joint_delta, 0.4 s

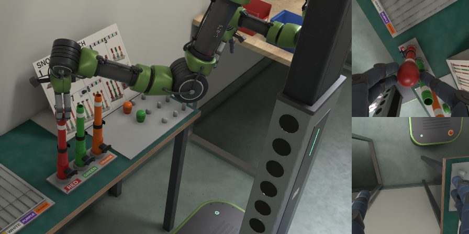R joints -7 -19 112 -40 -97 -87, 334 -260 947, 0 0 -100, 0 100 0, 126, tips 0 -75 146, 12 74 147, -12 74 147. L joints 47 9 101 37 -98 108, 431 509 1045, -1 5 -100, 83 -55 -4, 33, tips 0 23 142, 12 -26 146, -12 -27 145. Torso joints 815. Base. Camera -468 1309 1984, 42 -67 -62, -80 -60 10

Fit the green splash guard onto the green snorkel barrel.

R501500499500501500500i500500500m500500500 L416438627485497614505t500505502i500498500m500500501 B500500500
